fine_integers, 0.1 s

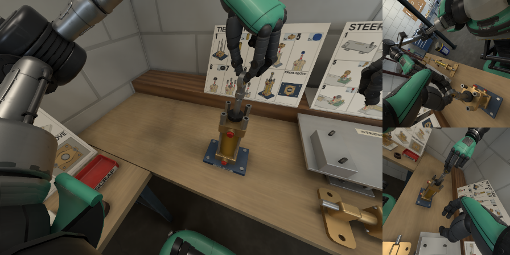R 442 -183 1121, 1 0 -100, 34 94 1, 26, tips 14 26 124, 24 67 125, 6 67 125, -10 40 66, -21 39 59. L 440 48 1144, 17 -6 -98, 45 89 2, 8, tips 15 -35 124, 24 -59 126, 5 -57 125, -10 -43 56, -22 -41 51. Base. Head 24 36. Camera 154 35 1257, 63 33 -71, 40 -91 -7
44160,-18344,112085,5319,30816,45,2578,1449,2647,12404,2367,6706,12524,622,6745,12494,-993,4020,6593,-2106,3865,5925,43961,4848,114391,6931,28775,-272,798,1524,-3513,12431,2403,-5887,12557,501,-5735,12539,-983,-4307,5578,-2171,-4136,5112,0,0,0,4205,6297

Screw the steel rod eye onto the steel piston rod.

44146,-18303,112095,5320,30820,42,2579,1462,2639,12404,2365,6709,12522,620,6749,12491,-1030,3952,6543,-2070,3863,5921,44159,4885,114835,5855,30222,-172,957,1509,-3469,12416,2411,-5901,12518,451,-5891,12538,-998,-4247,5596,-2110,-4091,5146,-1,1,-1,4204,6288
